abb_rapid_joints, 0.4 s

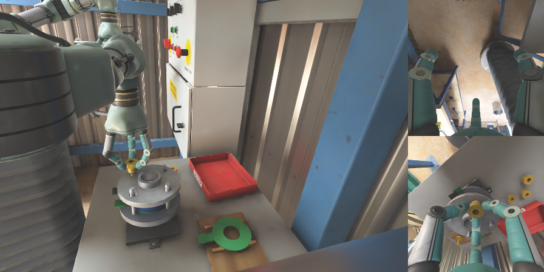R joints 93 71 -94 135 -124 108 -161, 341 -316 167, 0 0 -100, 98 18 0, 26, tips 0 -22 146, 19 10 146, -17 10 147. L joints 116 46 -96 110 -108 119 -54, 439 220 329, 0 0 -100, 21 -98 0, 142, tips 0 82 147, 71 -41 147, -71 -41 147. Torso joints 380. Base. Camera 235 -782 462, 51 74 -43, 84 -54 5
T_ROB_R: MoveAbsJ [93.3,70.8,-93.7,134.8,-124.2,107.8,-160.7], vmax, fine, tool0;
T_ROB_R: g_MoveTo 25.9;
T_ROB_R: Set_thumb [0.0,-21.8,146.2];
T_ROB_R: Set_index [18.5,10.2,146.1];
T_ROB_R: Set_middle [-17.3,9.8,146.6];
T_ROB_L: MoveAbsJ [116.4,45.7,-95.6,109.6,-108.4,118.7,-53.8], vmax, fine, tool0;
T_ROB_L: g_MoveTo 142.1;
T_ROB_L: Set_thumb [0.0,82.0,146.6];
T_ROB_L: Set_index [71.1,-41.0,146.5];
T_ROB_L: Set_middle [-71.1,-41.0,146.5];
Set_torso [380.1];
Set_base [0.0,0.0,0.0];

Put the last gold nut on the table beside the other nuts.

T_ROB_R: MoveAbsJ [97.0,70.7,-94.4,134.8,-122.1,109.3,-161.3], vmax, fine, tool0;
T_ROB_R: g_MoveTo 10.6;
T_ROB_R: Set_thumb [0.0,-11.3,141.9];
T_ROB_R: Set_index [6.4,2.2,139.9];
T_ROB_R: Set_middle [-4.9,1.2,140.4];
T_ROB_L: MoveAbsJ [116.8,45.6,-95.6,109.3,-108.3,119.1,-54.1], vmax, fine, tool0;
Set_torso [377.1];
